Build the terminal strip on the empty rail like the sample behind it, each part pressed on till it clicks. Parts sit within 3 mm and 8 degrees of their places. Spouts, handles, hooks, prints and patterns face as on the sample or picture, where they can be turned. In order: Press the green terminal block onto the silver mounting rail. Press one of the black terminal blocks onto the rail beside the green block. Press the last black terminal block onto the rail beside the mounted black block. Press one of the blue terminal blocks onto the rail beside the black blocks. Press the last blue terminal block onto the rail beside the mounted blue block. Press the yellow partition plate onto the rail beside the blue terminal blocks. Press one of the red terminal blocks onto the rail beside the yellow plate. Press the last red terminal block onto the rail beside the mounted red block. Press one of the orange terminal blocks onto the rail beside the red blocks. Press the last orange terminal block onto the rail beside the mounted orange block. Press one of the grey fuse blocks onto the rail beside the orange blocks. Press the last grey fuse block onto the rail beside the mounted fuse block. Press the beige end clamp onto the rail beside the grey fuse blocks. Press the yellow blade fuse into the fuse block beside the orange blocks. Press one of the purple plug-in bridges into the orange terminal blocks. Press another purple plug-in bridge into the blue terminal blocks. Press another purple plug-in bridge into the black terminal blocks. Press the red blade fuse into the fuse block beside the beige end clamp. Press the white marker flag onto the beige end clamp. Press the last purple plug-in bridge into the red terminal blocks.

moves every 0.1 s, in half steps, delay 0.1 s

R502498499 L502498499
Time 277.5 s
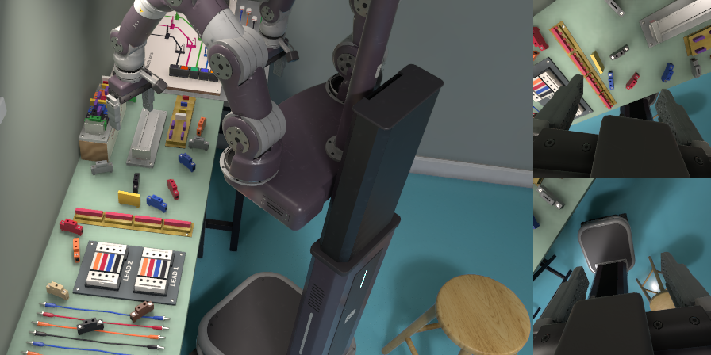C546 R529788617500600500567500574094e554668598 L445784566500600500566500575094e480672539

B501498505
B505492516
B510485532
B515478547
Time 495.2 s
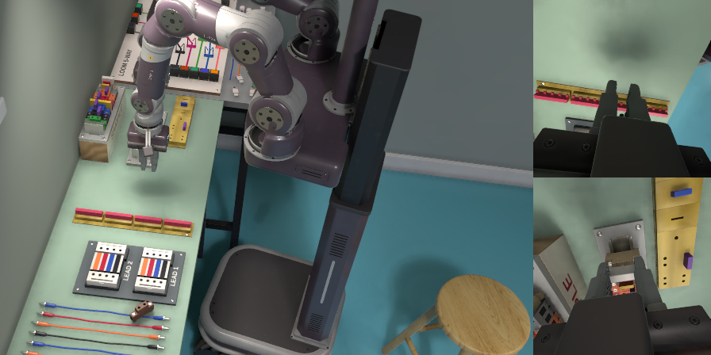C546 R450828632499600500600501492031e482708627 L456817556500600500600500492016e477693548

R503514501
R500518500
R500518500
R502526499
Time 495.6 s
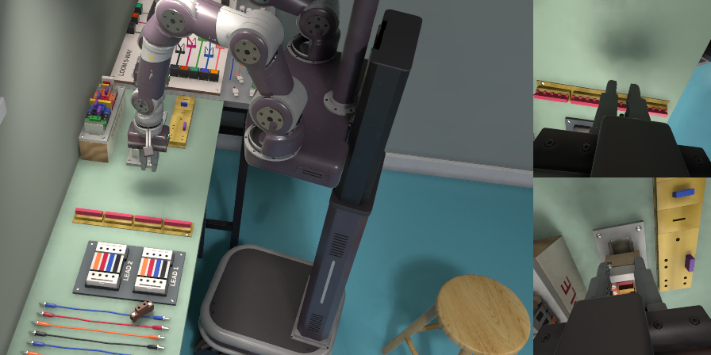C546 R450829632499600500600500492031e481709628 L457816556500600501600500492016e477692548

R501528502
R501518502
R501502502
R501490502
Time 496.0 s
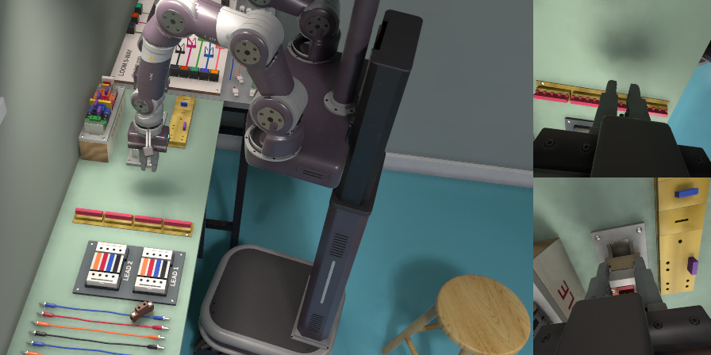C546 R451832632500600499600500492031e481712628 L456817556500600501600500492016e476693548

R503482501
R501480502
hold
R502494499
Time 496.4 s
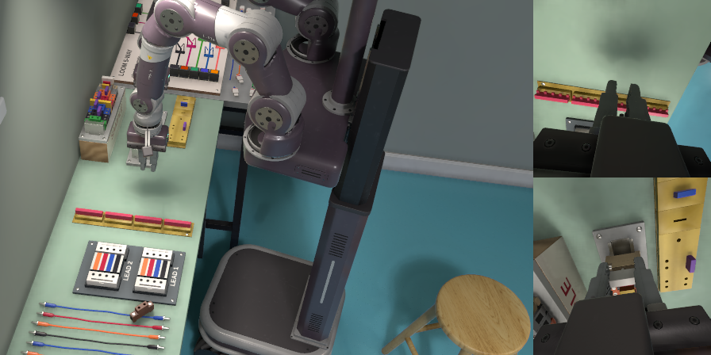C546 R450830632499600500600500492031e481709628 L456817556500600500600500492016e477692548

hold
hold
hold
R503498501500500500510
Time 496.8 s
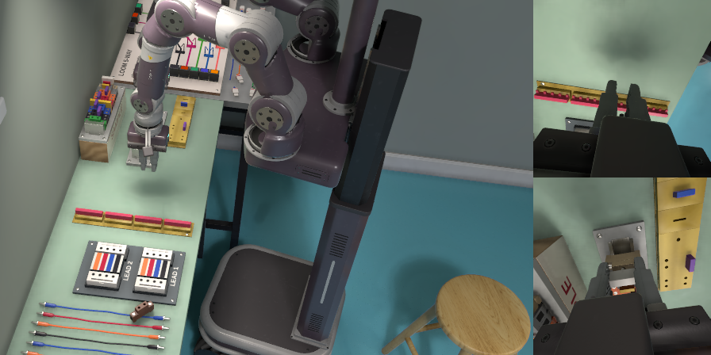C546 R450830632499600500600500492031e481709627 L456817556500600500600500492016e477693548

R504498500500500500509
hold
hold
R500490500
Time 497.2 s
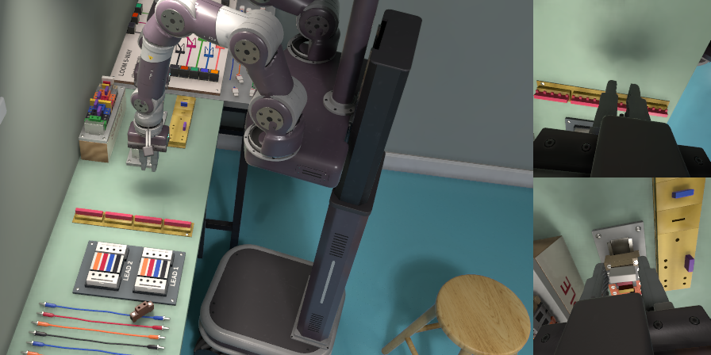C546 R451829632500600500600500492040e481709627 L456817556500600500600500492016e477692548

R500476500
R502470499
R504478498
R502488499
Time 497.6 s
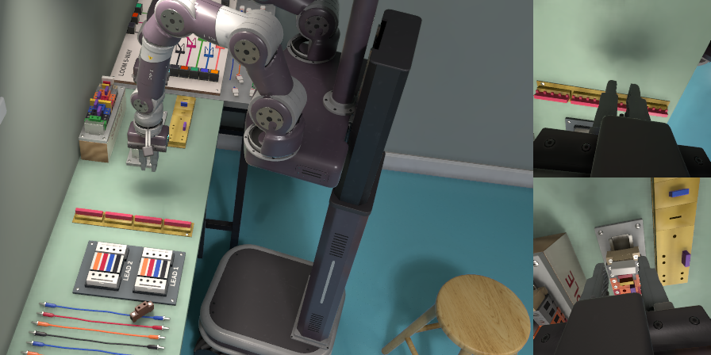C546 R450825632499600500600501492040e482706627 L456817556500600500600500492016e477693548

hold
hold
hold
R502498499500500500460
hold
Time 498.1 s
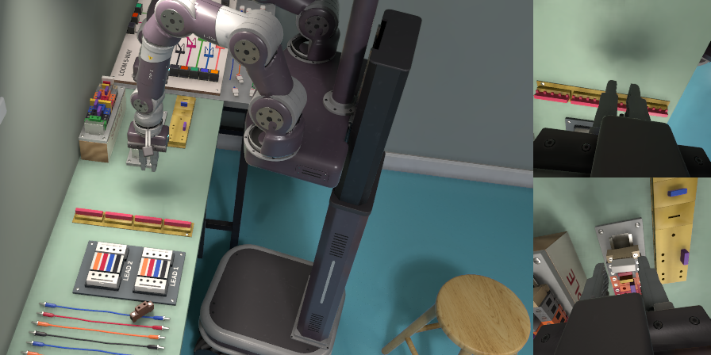C546 R450825632500600500600500492040e483705627 L456817556500600500600500492016e477693548

hold
hold
R503502501
R503508501
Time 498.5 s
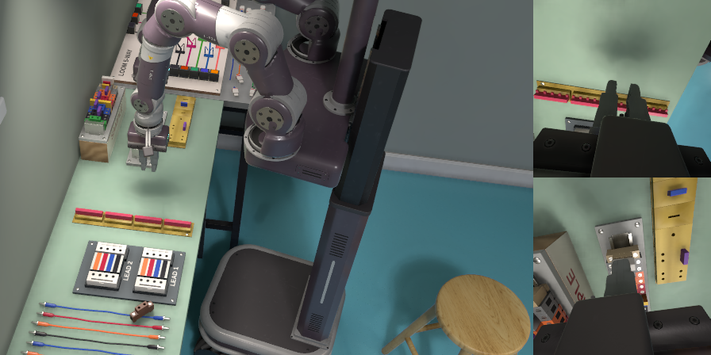C546 R450824632500600500600500492000e483705627 L456817556500600500600500492016e477693548

R502514499
R502518499
R502524499
R502534499
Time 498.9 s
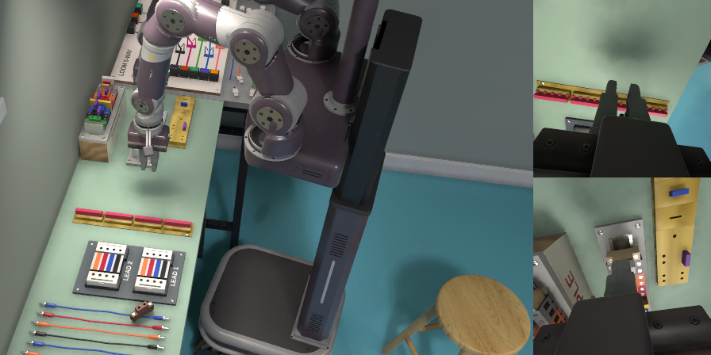C546 R450826632499600500600501492000e482706627 L457816556500600501600500492016e477692548

R502532499
R502524499
R502512499
R502498499
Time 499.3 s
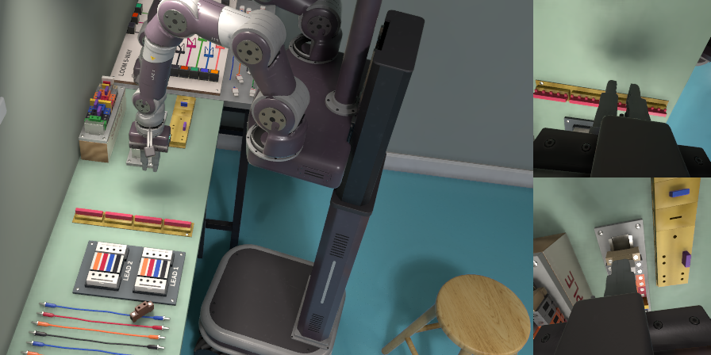C546 R450826632499600500600501492000e482707627 L457817556499600501600501492016e476693548

R502492499
R502490499501500502500
hold
R504496498
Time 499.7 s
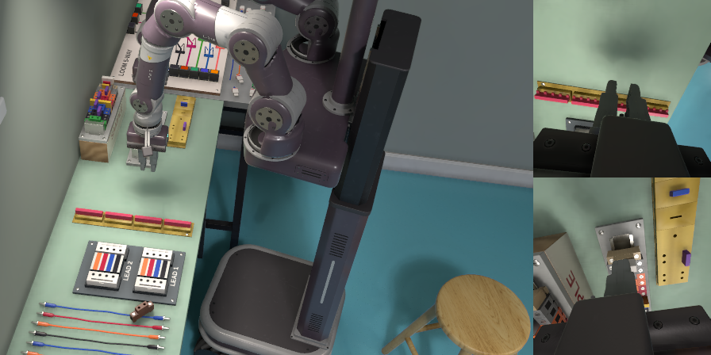C546 R450825632500600500600500492000e483706627 L456817556500600500600500492016e477693548

hold
R505492497
R515480495
R539478485500500500519
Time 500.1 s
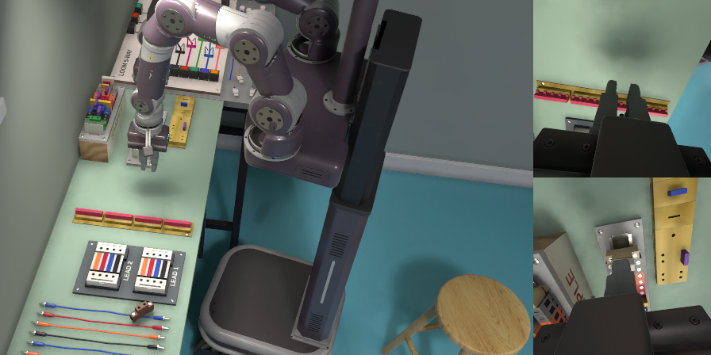C546 R451825631499600500600501492000e483705627 L456817556500600500600500492016e477693548

R568486470
R587504463
R590522461
R575532467
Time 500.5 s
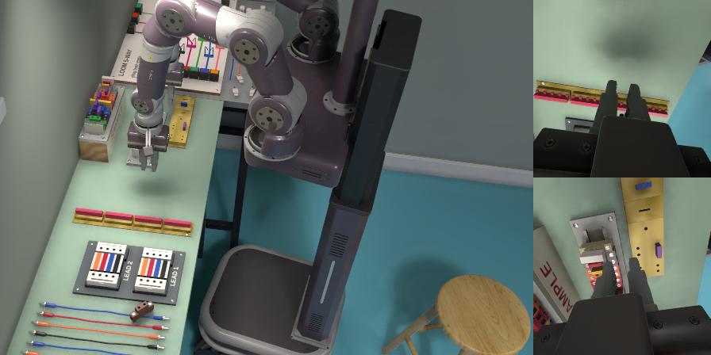C546 R463822626499600500600501492019e486698624 L457817556500600500600500492016e477692548

R552532478
R530522489
hold
R505500497
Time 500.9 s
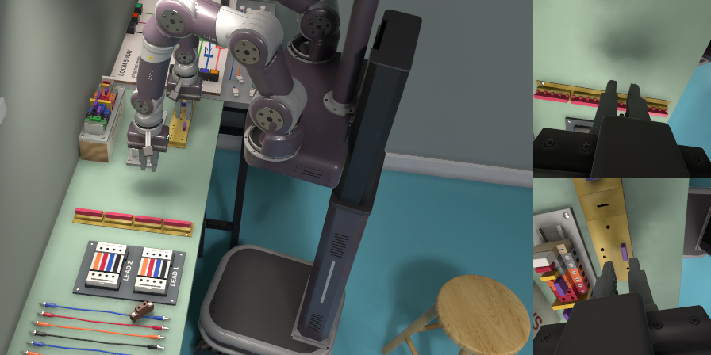C546 R474828621499600500600501492019e485702620 L456817556500600500600500492016e477693548

hold
hold
R501510502
R501520502
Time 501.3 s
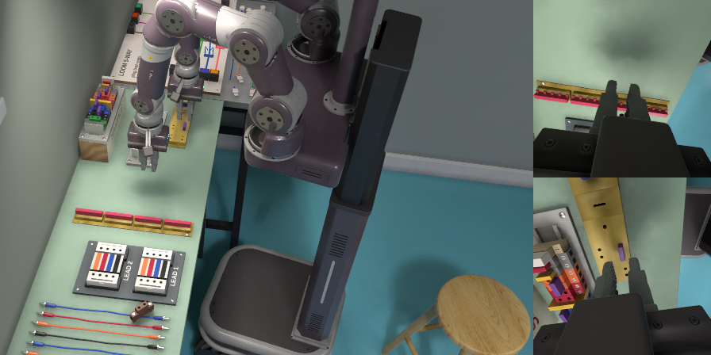C546 R475829621500600500600500492019e484703620 L456817556500600500600500492016e477693548

R503528501
R502530499
R502528499
R503522501
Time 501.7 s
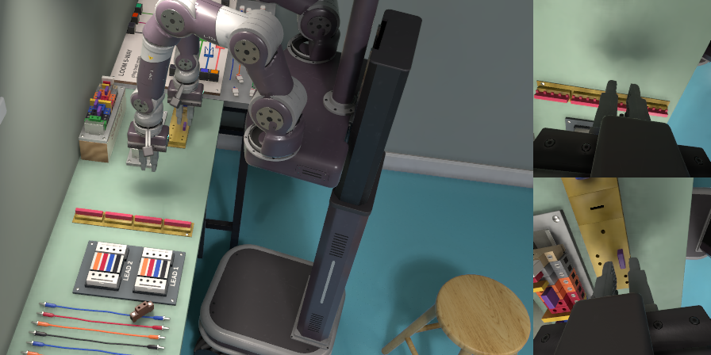C546 R475834621500600500600500492019e483707620 L456817556500600500600500492016e477693548

R501514502
R502508499
R502502499
hold
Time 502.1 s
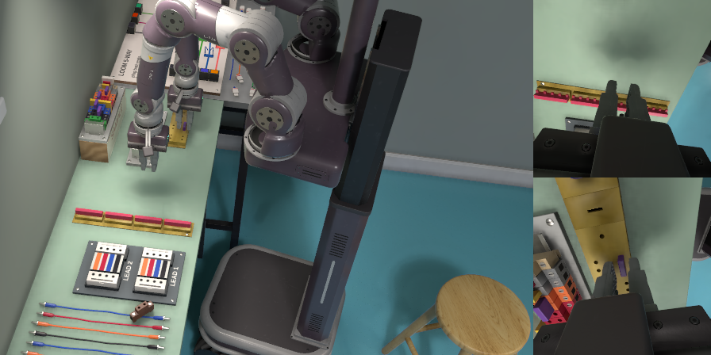C546 R475838621500600500600500492019e482711620 L456817556500600500600500492016e477693548

R503498501500500500488
hold
hold
hold
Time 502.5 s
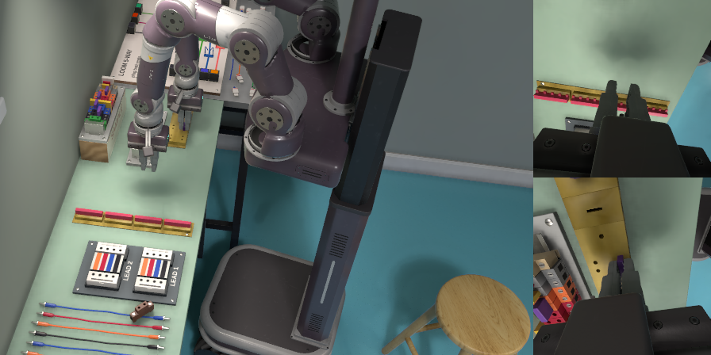C546 R475838621500600500600500492007e482711620 L456817556500600500600500492016e477693548

hold
R502498499500500500497
hold
hold
R500484500
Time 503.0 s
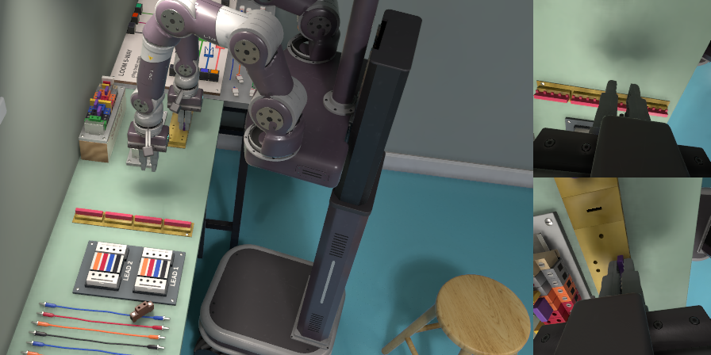C546 R475838621500600500600500492006e482711620 L456817556500600500600500492016e477693548

R500466500
R502450499
R499438498
R484424495
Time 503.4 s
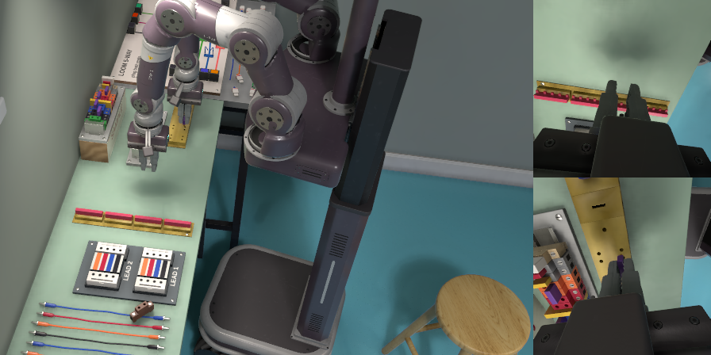C546 R475830621500600500600500492006e484705620 L456817556500600500600500492016e477693548

R465418488
R436440479500500500500
R412472472
R407498471
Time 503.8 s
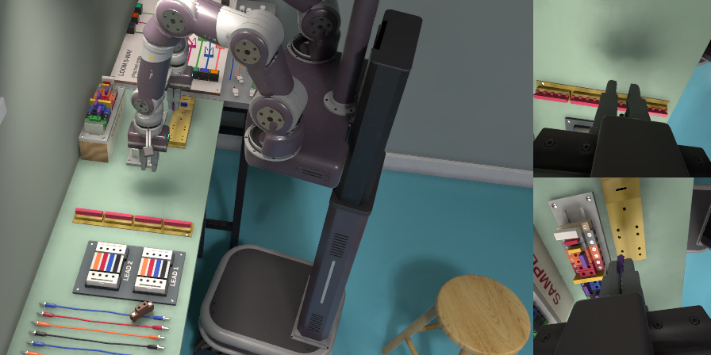C546 R465817617499600500600501492006e489693618 L457817556500600500600500492016e477693548

R418508474
R441512480
R462510486
R481504494
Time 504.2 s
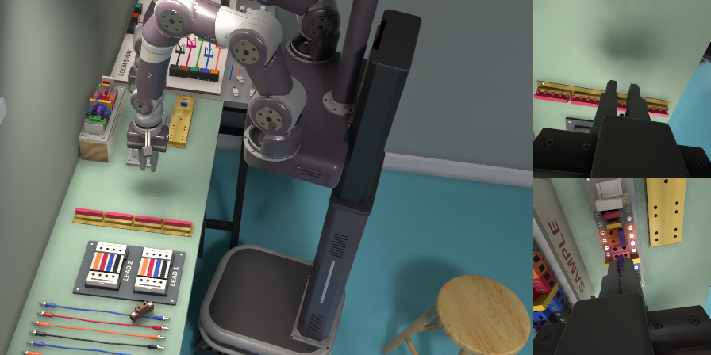C546 R449819613500600500600500492006e485700614 L456817556500600500600500492016e477693548

R495500498
hold
hold
R501504502
R501508502
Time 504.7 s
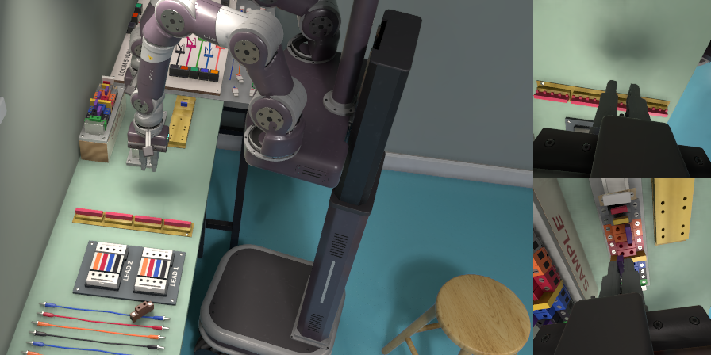C546 R447819612500600500600500492006e484702614 L456817556500600500600500492016e477693548

R503514501
R503516501
R503518501
R501518502
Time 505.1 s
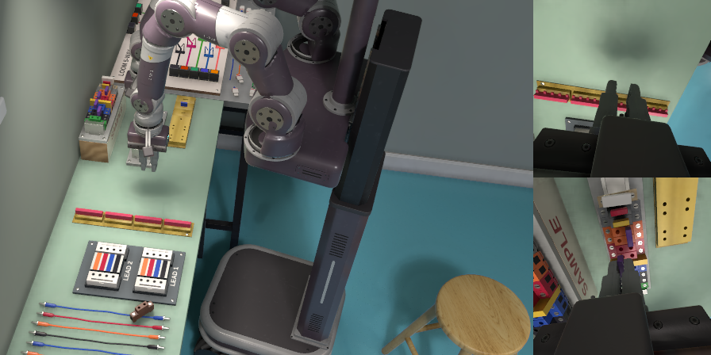C546 R447822612500600500600500492006e483704614 L456817556500600500600500492016e477693548

R502514499
R502512499
R503510501
R503508501
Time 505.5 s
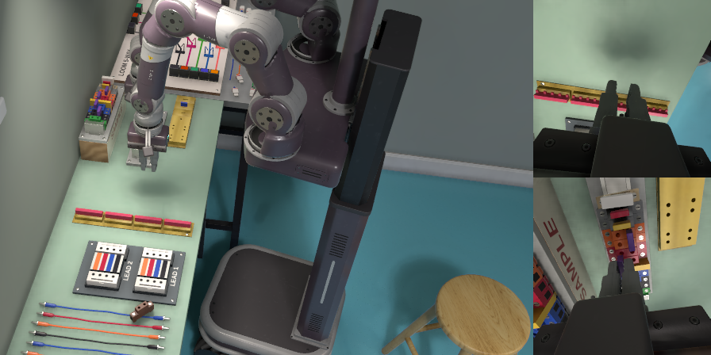C546 R447826612500600500600500492006e482707614 L456817556500600500600500492016e477693548

hold
R502500499
hold
hold
R501506502
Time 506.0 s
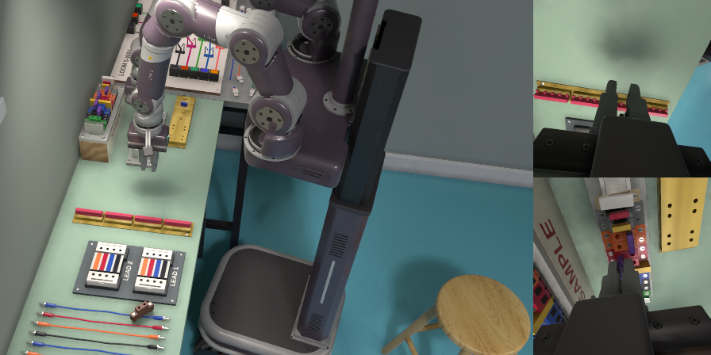C546 R447827612500600500600500492006e482708614 L456817556500600500600500492016e477693548

R501512502
R503516501
R502516499
R502522499
